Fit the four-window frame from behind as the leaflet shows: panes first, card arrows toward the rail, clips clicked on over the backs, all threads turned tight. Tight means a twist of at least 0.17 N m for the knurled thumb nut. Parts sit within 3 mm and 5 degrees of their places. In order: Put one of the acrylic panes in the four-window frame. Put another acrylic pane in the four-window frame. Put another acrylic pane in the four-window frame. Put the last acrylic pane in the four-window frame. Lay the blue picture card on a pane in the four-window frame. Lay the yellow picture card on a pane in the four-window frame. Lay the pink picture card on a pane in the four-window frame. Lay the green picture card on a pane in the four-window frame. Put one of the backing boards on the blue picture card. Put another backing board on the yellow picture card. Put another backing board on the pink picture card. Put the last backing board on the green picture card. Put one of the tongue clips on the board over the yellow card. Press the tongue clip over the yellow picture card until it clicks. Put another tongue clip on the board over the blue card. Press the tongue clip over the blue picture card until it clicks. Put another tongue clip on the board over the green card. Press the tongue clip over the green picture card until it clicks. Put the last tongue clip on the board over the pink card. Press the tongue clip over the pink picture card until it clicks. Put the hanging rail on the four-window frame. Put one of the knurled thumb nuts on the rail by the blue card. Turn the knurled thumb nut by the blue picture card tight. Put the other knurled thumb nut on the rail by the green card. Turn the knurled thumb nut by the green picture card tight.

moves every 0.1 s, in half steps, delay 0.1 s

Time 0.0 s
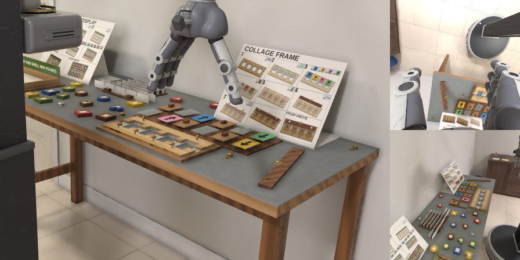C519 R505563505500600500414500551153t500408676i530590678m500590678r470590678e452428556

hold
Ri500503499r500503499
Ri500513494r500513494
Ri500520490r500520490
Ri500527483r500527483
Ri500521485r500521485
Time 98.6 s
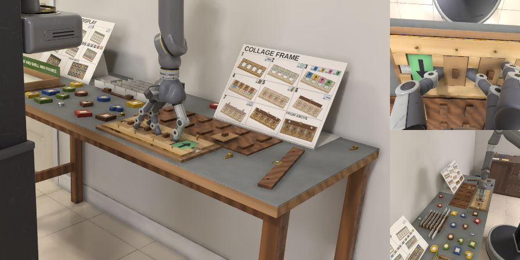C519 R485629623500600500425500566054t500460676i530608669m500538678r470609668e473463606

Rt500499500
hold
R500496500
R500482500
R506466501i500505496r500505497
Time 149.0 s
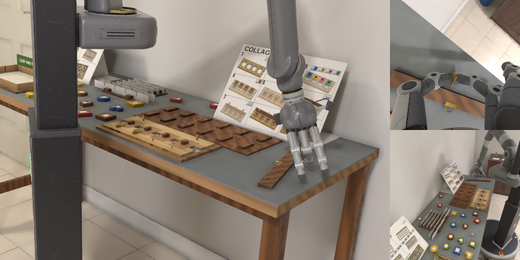C519 R589632580533594491488495401009t500482658i530609668m500513660r470610668e537473578

R500524500
R500512500
R498508500
hold
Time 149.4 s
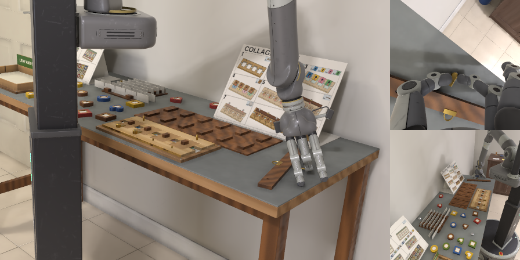C519 R589635579533594489487493401009t500482657i530609668m500514660r470612667e538476578

Ri500501500m500496499
Rt500502499i500500501r500497502
Ri500498501
Rt500501500i500499501m500498499r500498501
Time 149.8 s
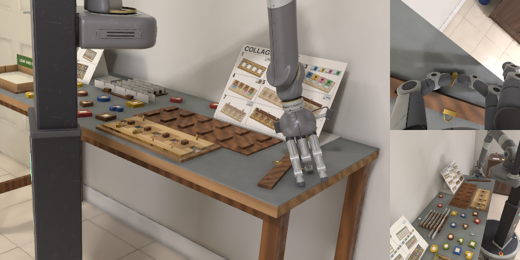C519 R589635579533594489487493401009t500482657i530610668m500514660r470612667e538476578

Rt500499500i500500499m500501500r500501500
Rt500498500i500501499m500502500r500501500
Rt500496500m500503500r500499500
R500504502t500495500m500504500
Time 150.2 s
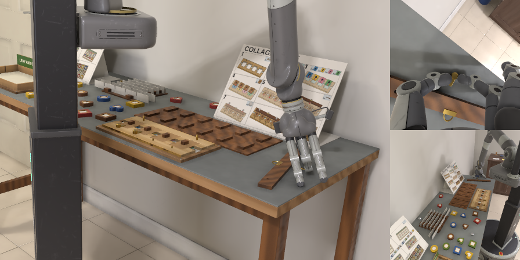C519 R589635579533594489487493401013t500480657i530609668m500516660r470614665e538476578

Rt500493501i500506496m500508500r500502498
Rt500495501i500511493r500503498
Ri500511492r500504497
Ri500508493r500505496
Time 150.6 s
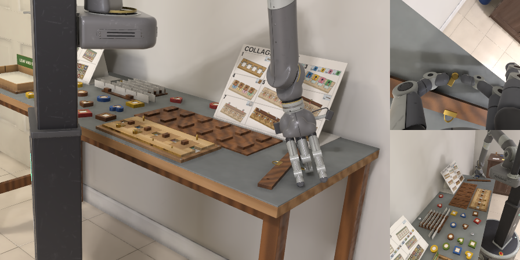C519 R589636580533594490487494401026t500475658i530620661m500523660r470618662e538476578

Ri500504496r500506496
Ri500503497r500507495
Ri500506495r500503497
Rr500500499
